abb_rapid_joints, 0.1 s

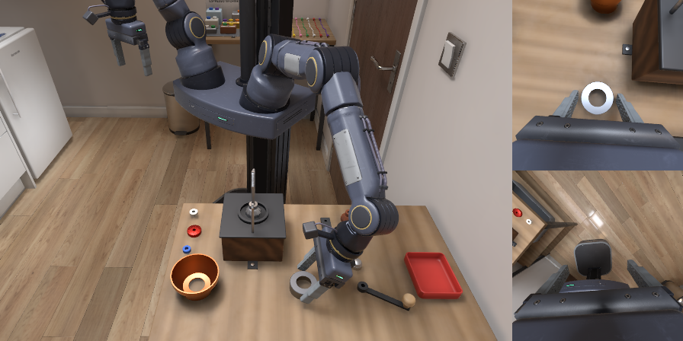R joints -4 17 33 106 -26 73 47, 367 -87 1129, 0 0 -100, 0 -100 0, 110. L joints 47 61 -12 48 28 66 62, 490 577 845, 29 -38 -88, -80 -60 0, 71. Torso joints 584. Base. Camera 924 778 1500, -63 -49 -61, -61 79 0
T_ROB_R: MoveAbsJ [-3.6,17.2,32.5,106.1,-26.4,73.5,46.7], vmax, fine, tool0;
T_ROB_R: g_MoveTo 110.0;
T_ROB_L: MoveAbsJ [47.3,60.5,-11.6,48.2,27.8,66.3,61.5], vmax, fine, tool0;
T_ROB_L: g_MoveTo 71.0;
Set_torso [584.2];
Set_base [0.0,0.0,0.0];

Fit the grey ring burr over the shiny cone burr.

T_ROB_L: MoveAbsJ [47.2,60.6,-11.6,48.1,27.7,66.4,61.6], vmax, fine, tool0;
T_ROB_L: g_MoveTo 51.0;
